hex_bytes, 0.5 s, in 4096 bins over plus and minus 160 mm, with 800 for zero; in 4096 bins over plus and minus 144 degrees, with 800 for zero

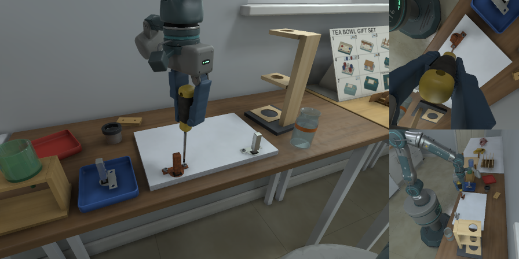R -22 218 403, 0 100 0, -70 0 71, 26. Base. Camera 378, 0 53 85, 100 -1 0

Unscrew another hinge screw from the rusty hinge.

7F57E18418038049AECB4800800800
